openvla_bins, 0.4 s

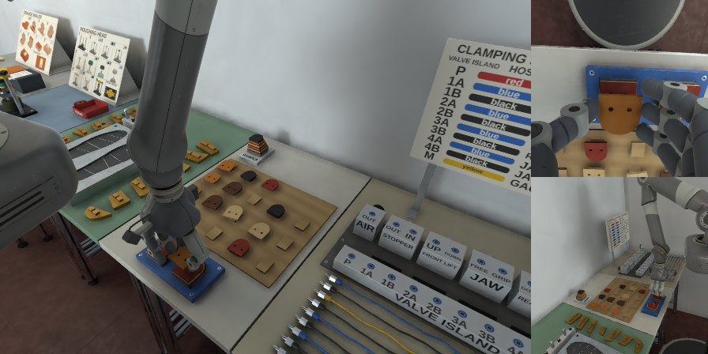R -181 167 702, -1 79 61, -80 -38 47, 47, tips 0 -35 176, 30 32 178, 0 35 178, -30 32 178. Base. Camera 1451, 1 -80 -60

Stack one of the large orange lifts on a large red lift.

129 131 128 138 132 123 54 128 128 128 128 128 128 128 128 128 128 128 128 128 128 128
